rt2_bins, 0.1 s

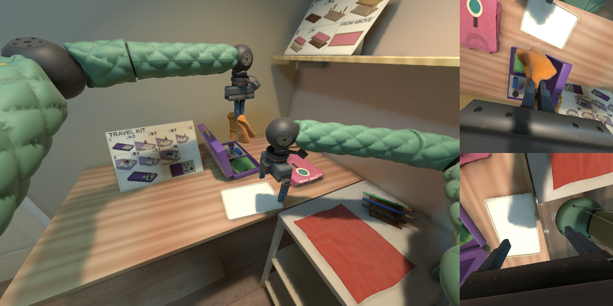R 520 -220 151, 0 0 -100, -98 -20 0, 110. L 770 -150 325, -1 0 -100, -27 96 0, 8. Base. Camera 151 -18 548, 83 -12 -54, -15 -99 0

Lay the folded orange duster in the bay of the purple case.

0 128 128 128 128 128 128 0 136 115 117 128 128 128 239 128 128 128
